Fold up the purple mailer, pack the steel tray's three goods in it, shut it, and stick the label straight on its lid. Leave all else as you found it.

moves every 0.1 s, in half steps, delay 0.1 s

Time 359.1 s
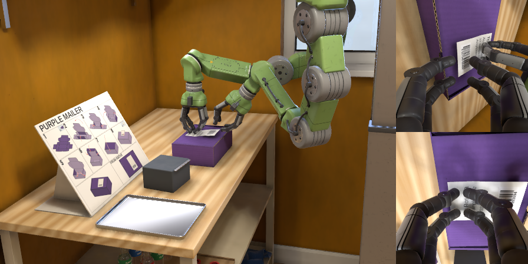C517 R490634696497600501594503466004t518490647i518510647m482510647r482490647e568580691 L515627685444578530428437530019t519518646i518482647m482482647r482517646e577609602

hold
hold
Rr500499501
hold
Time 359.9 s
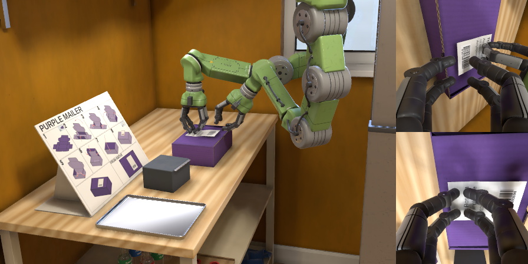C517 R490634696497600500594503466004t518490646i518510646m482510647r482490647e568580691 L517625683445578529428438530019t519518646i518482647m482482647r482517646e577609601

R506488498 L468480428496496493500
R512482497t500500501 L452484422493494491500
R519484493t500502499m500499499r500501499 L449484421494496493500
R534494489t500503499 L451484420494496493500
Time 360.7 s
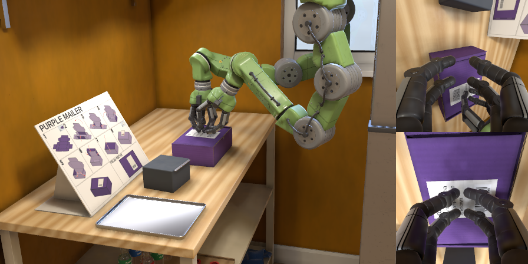C517 R499633693498600500594502466004t518490647i518510647m482510646r482490647e576582689 L499618650452585521420448530019t519518646i518482647m482482647r482517646e579607596

R502520501 L450486425492496494500
R502516501 L458488439495496495500
R504512501i500499500 L471492456495496497500
R504500501t500498501 L483496478
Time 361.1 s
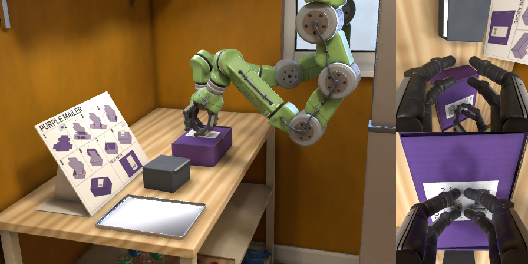C517 R499635693498600501594502466004t518491646i518511646m482510646r482490646e576583689 L490615635456588517417453530019t519518646i518482647m482482647r482517646e574605598

R504486501 L494498493
R512480497e508486498 Le500502500
R523482492
R538492487t500501499
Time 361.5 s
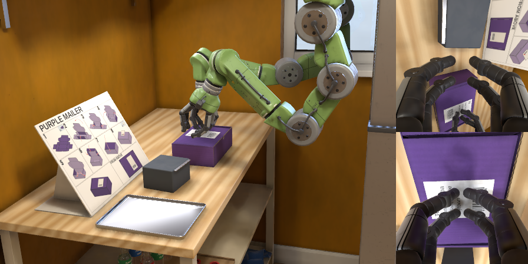C517 R501632692499600500594501466005t518489647i518510646m482510646r482490646e578582689 L488615634456588516417453530019t519518646i518482647m482482647r482517646e573605598

R546502485
R536512486
R519520493
R506522498
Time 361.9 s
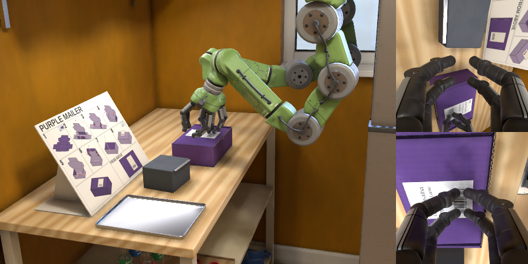C517 R508633690498600500594502466003t518490646i518510646m482510646r482490646e584584688 L489615633456588516417453530019t519518646i518482647m482482647r482517646e573605598

R502520499
R502514499t500499501
hold
Rt500501500i500496499m500496499r500503499
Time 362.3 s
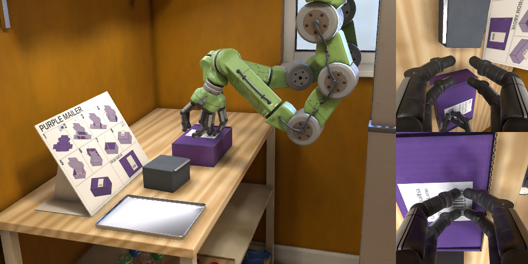C517 R508635690498600500594502466003t518491646i518510646m482510646r482491646e585585688 L489615633456588516417453530019t519518646i518482647m482482647r482517646e573605598

Rt500505498i500490496m500490496r500509496
R504510501t500507497i500488495m500488495r500511495 Lt500503500i500497500m500497500r500504500
R506486500t500500499i500498498m500498498r500502498 Lt500509500i500491500m500491500r500510500
R510458508t500488501i500513501m500512501r500488501 Lt500510500i500490500m500490500r500510500
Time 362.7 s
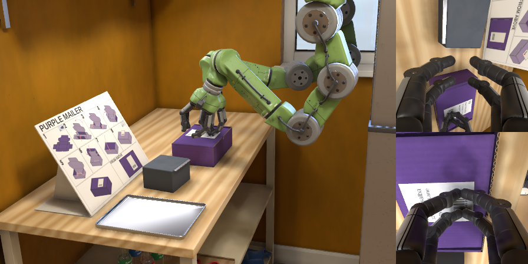C517 R508635690498600501594502466000t519493645i518505644m482506645r482494645e585585688 L488615634456588515417453530022t519519646i518481647m482481647r482519646e573605598

R516440537t500480502i500522502m500521502r500479502
R529442569t500482502i500521502m500520502r500480502
R537454587i500513501
R539464597 Lr500501500
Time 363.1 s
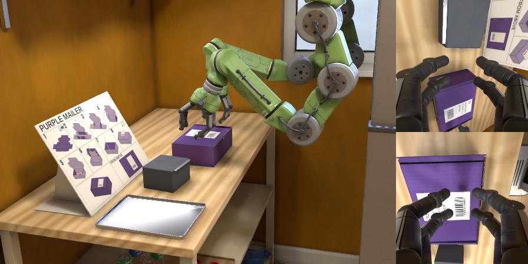C517 R512624700498600500594502466035t519474647i518525646m482525646r482475646e587580690 L488615633456588516417453530040t519528646i518472647m482472647r482527646e573605598

R542470598
R542470598e511488526
R540468599e502492529
R539468595e498492530
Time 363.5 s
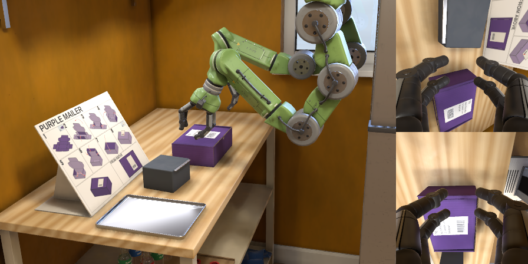C517 R520617721498600500594502466040t519472647i518528646m482528647r482472646e591577696 L488615634456588515417453530040t519528646i518472647m482472647r482528646e573605598

R534474578e497492526
R524482556e497490519
R512492530
hold
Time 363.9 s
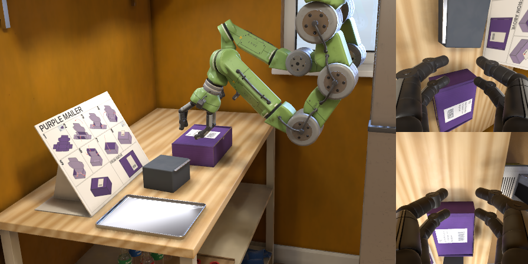C517 R526612737498600500594501466040t519472647i518528646m482528647r482472646e591575701 L488615634456588515417453530040t519528646i518472647m482472647r482528646e573605598

R502498499
hold
hold
hold
L504498499
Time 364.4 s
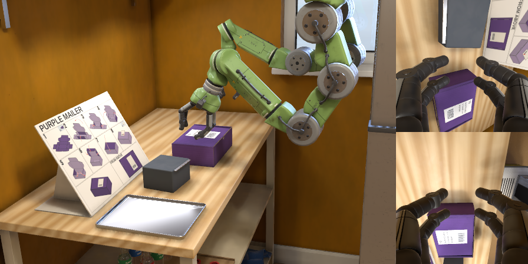C517 R526612737499600500594501466040t519472647i518528646m482528647r482472646e591575701 L488615634456588515417453530040t519528646i518472647m482472647r482528646e573605598

hold
L504498499
hold
hold
